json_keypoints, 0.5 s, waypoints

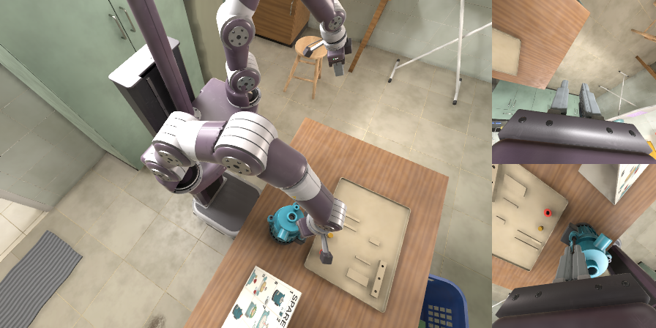R 482 -121 270, 0 0 -100, -71 -71 0, 5. L 327 429 421, 32 30 -90, -38 91 16, 24. Base. Camera 395 -318 1004, -25 37 -89, 86 51 -3
{"right": {"points": [482.3, -121.3, 390.4, 491.4, -112.4, 270.4, 473.6, -130.2, 270.4]}, "left": {"points": [288.6, 393.9, 528.5, 319.0, 449.3, 424.2, 335.8, 409.5, 417.2]}, "base": [0.0, 0.0, 0.000]}

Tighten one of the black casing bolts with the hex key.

{"right": {"points": [481.0, -122.2, 388.5, 489.8, -125.8, 268.5, 471.3, -118.3, 268.5]}, "left": {"points": [289.3, 393.7, 528.3, 319.7, 449.1, 423.9, 336.5, 409.4, 416.9]}, "base": [0.1, 0.1, 0.001]}
